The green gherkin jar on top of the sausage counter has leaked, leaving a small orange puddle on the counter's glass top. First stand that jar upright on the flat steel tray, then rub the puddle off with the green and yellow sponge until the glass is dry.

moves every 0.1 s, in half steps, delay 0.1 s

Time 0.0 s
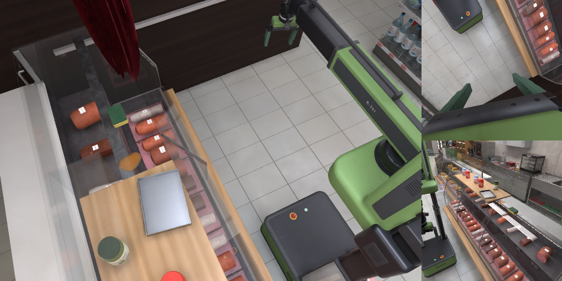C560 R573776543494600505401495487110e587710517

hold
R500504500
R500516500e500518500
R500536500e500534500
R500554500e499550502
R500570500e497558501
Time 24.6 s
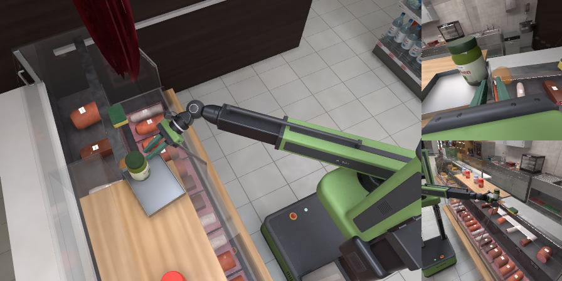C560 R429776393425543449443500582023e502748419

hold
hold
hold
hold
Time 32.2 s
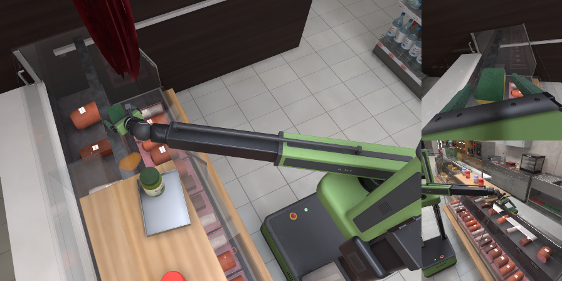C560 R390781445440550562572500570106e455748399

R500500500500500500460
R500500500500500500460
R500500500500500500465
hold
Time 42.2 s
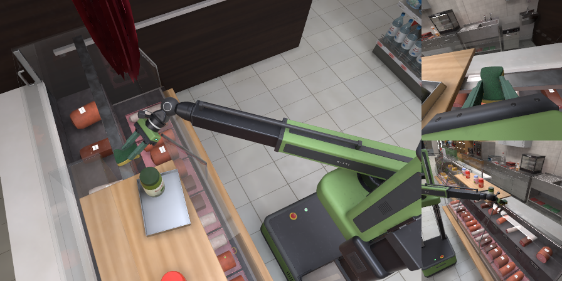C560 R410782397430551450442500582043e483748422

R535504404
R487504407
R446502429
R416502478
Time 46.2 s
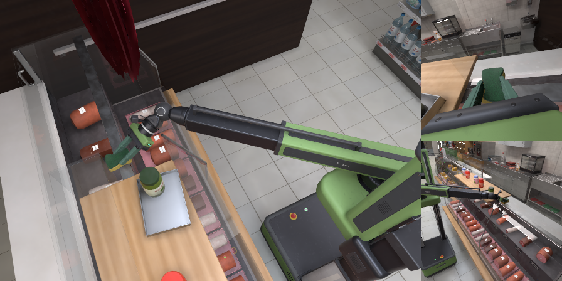C560 R399779392428546448442500581043e472748420

R476466598493500512500
R480476583494500509500
R485484565
R491490539
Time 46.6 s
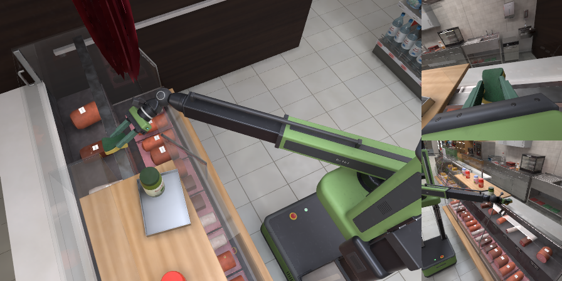C560 R395773408424537446442500581042e469748435

R494494521499502502500
hold
hold
hold
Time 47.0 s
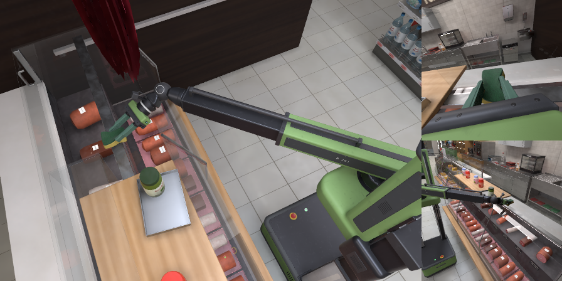C560 R394772413424536446442500582042e468747439

R498500506499508502500
R497500514499518502500
R493500523500530500500
R490500531500540500500
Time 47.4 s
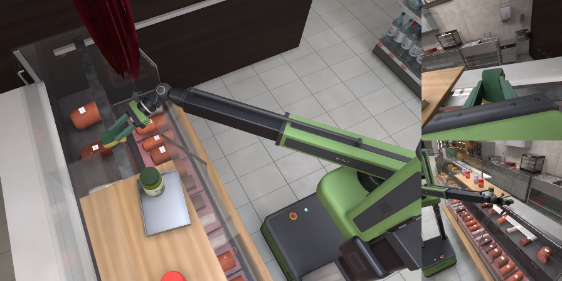C560 R394772414421536450447500585042e471748437

R491500535500546500500
R492500538500548500500
R492498538500548500500
R492498538500548500500
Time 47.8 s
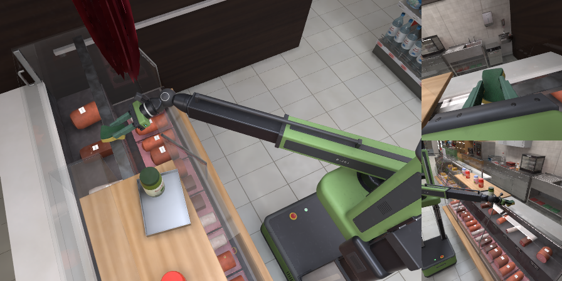C560 R392772419411536471469500595042e476748429

R491498539500548500500
R493498540500548500500
R495498539500548500500
R495498539502548501500
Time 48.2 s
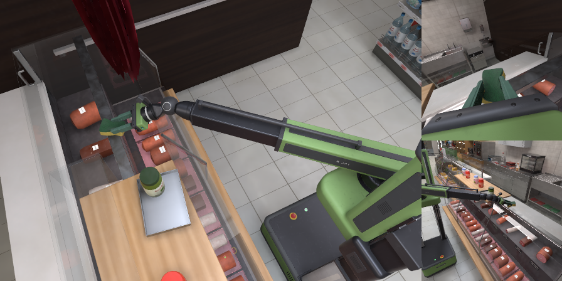C560 R391772426407536494494501600042e477748421

R495498539502550501500
R496498537502548501500
R496498537500548500500
R498498538500548500500
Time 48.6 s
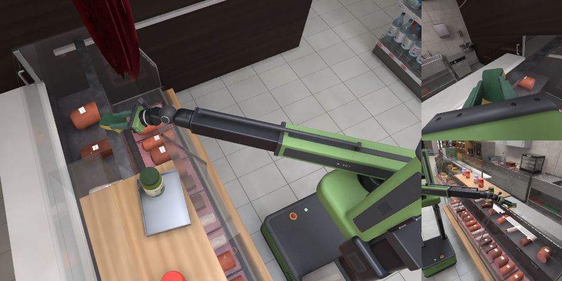C560 R391772431408536516517500599042e476748414

R498500538500548500500
R500500539501546498500
R501500537501546498500
R501502535501544498500
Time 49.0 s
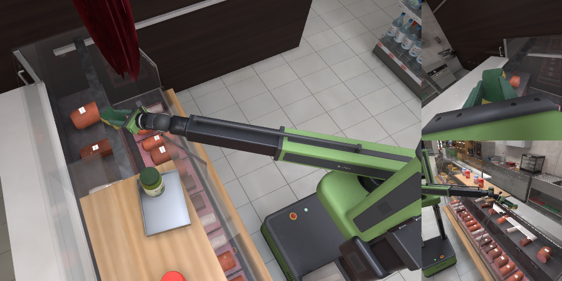C560 R390772436415536538541501591042e472748406

R501502535499544497500
R503504531499542497500
R502512529496538494500
R501520524495532491500
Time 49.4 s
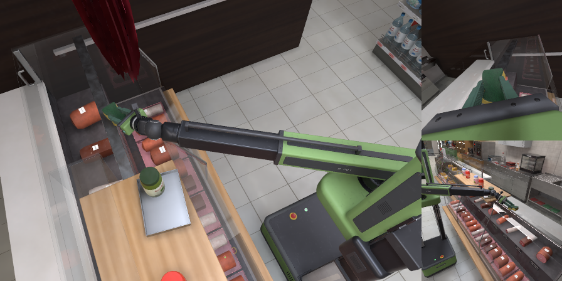C560 R390773441426538556561500580042e464748399

R500528517491522490500
R498532510489512489500
R500534506487506489500
R499530502489502489500
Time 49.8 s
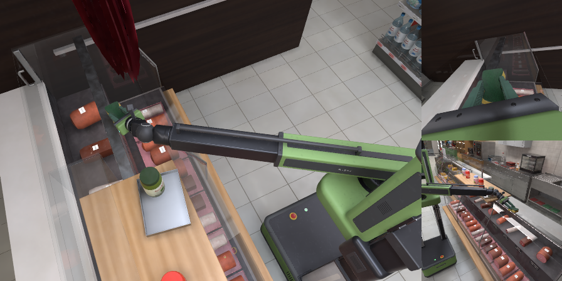C560 R390777445437543564571500570042e457748398

R500522500
hold
R500506500497500497500
hold
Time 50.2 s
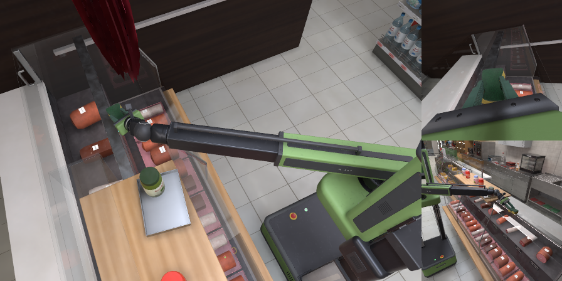C560 R390780445439549563572500570043e455748399

hold
hold
R500500500500500500500
hold
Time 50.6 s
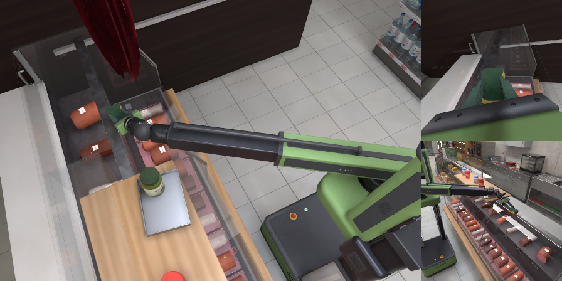C560 R390781445439549563572500569043e455748399

hold
hold
R498502499500500500540
R498502499500500500540
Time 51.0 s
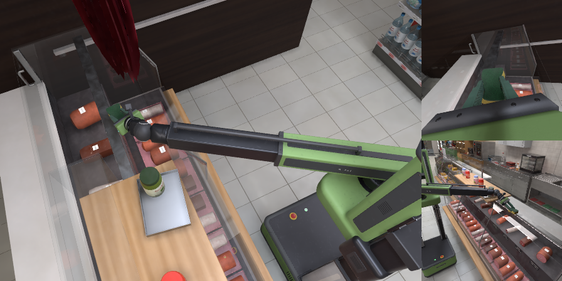C560 R390781445439549563572500569043e455748399

R500502500500500500540
R500500500500500500538
hold
hold
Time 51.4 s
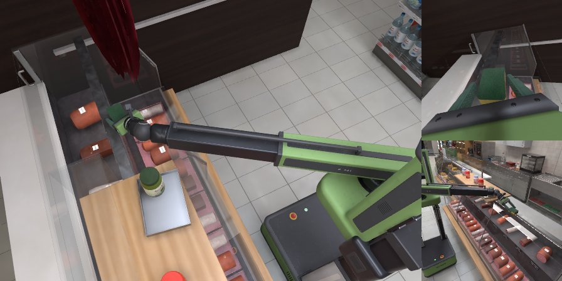C560 R390781445440549563572500569096e455748399

hold
hold
R503496499502500501500
R506484496506500507500
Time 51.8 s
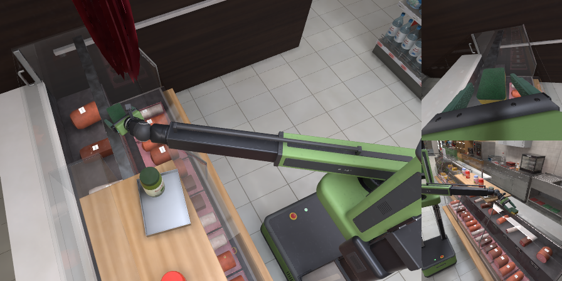C560 R390781445440549563572500569098e455748399

R510468491511498511500
R517452489516498515500
R532444489519496518500
R555444496519490518500
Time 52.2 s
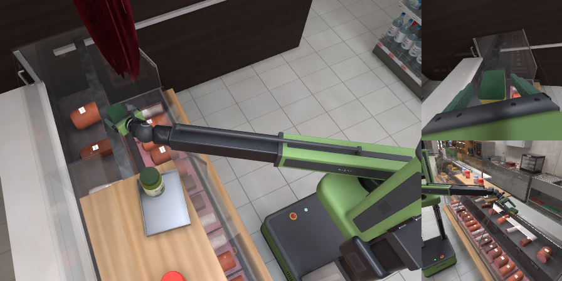C560 R391777444437543564572500570098e458748397

R580450504515482517500
R604462513510476513500
R616474517507474509500
R619484521504472506500
